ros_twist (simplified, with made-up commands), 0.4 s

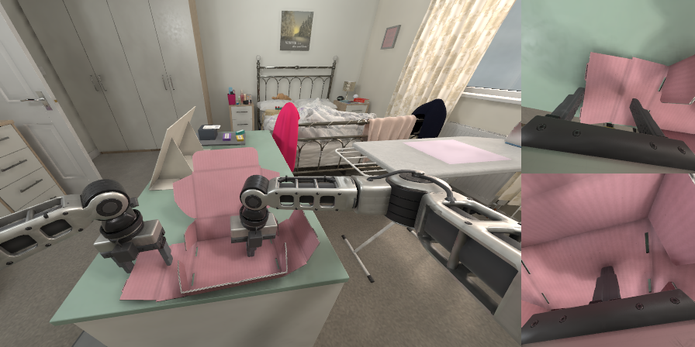R 426 -26 15, 0 9 -100, 5 -99 -9, 0. L 412 228 39, 0 -4 -100, 5 -100 4, 82. Base. Head -8 32. Camera 127 -12 459, 84 -12 -53, -14 -99 0

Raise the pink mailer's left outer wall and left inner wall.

right_twist: {linear: {x: 0.000, y: 0.000, z: 0.000}, angular: {x: 0.00, y: 0.00, z: 0.00}}
right_gripper: {position: 0.000}
left_twist: {linear: {x: 0.002, y: -0.041, z: 0.058}, angular: {x: 0.00, y: 0.00, z: 0.00}}
left_gripper: {position: 0.057}
cmd_vel: {linear: {x: 0.000, y: 0.000}, angular: {z: 0.000}}
head: {pan: 0.00, tilt: 0.00}
